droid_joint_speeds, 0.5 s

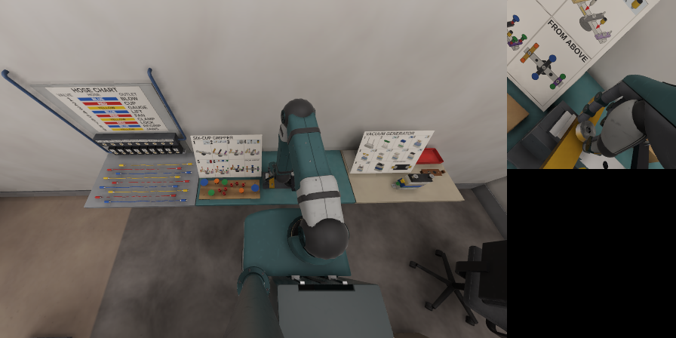R joints -6 72 119 -48 0, 471 62 94, 0 0 -100, 99 11 0, 4, tips 2 32 124, 26 59 126, 7 44 74. Torso joints 964. Head 0 62. Camera 4 173 1037, 47 0 -88, 0 -100 0

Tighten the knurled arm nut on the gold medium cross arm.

[0.01, 0.00, 0.00, 0.00, 0.00, 1.00, 0.013, -0.002, -0.001, -0.013, 0.004, 0.000, 0.000, 0.000, 0.000, 0.000, 0.00, 0.00]
